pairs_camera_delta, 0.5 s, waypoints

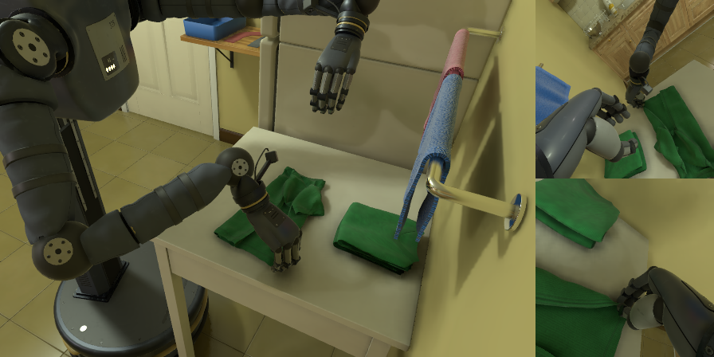R 26 162 774, -4 79 62, 83 37 -41, 0, tips 16 45 121, 21 58 125, 4 57 124, -12 55 122, -27 57 109. L 115 -161 780, -8 83 55, 43 -47 77, 35, tips 15 -22 124, 21 -72 126, 4 -72 125, -12 -73 122, -27 -75 110. Base. Camera 1422, 4 -79 -61

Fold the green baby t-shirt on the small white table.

R: position x=-5 y=-17 z=-7 rotation rx=+0.7 ry=-1.2 rz=+1.6 grip=+1 thumb thumb_x=+1 thumb_y=+9 thumb_z=-3 index index_x=-1 index_y=-9 index_z=-3 middle middle_x=+0 middle_y=-2 middle_z=+0 ring ring_x=+0 ring_y=-2 ring_z=+0 little little_x=+0 little_y=-1 little_z=+0 | L: position x=+0 y=+0 z=+0 thumb thumb_x=+0 thumb_y=+0 thumb_z=+0 index index_x=-1 index_y=+0 index_z=+0 middle middle_x=+0 middle_y=+0 middle_z=+0 ring ring_x=+0 ring_y=+1 ring_z=+0 little little_x=+0 little_y=+0 little_z=+0 | base forward=+0 left=+0 turn_left=+0.0
